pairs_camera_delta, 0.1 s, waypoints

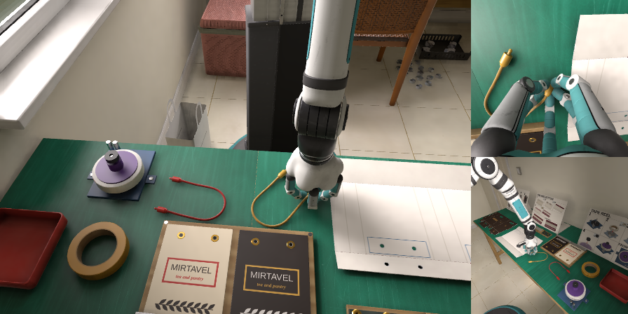R 164 78 715, 13 58 81, 47 68 -56, 10, tips 0 -13 147, 16 -5 146, 7 10 147, -8 12 146, -14 -5 146. Base. Camera 615, -3 -65 -76

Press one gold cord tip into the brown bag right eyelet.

position x=-1 y=-24 z=-28 rotation rx=+0.6 ry=-0.1 rz=+0.1 grip=-10 thumb thumb_x=+0 thumb_y=+5 thumb_z=-3 index index_x=-7 index_y=+2 index_z=-3 middle middle_x=-5 middle_y=-6 middle_z=-4 ring ring_x=+4 ring_y=-6 ring_z=-3 little little_x=+6 little_y=+3 little_z=-3 | base forward=+0 left=+0 turn_left=+0.0
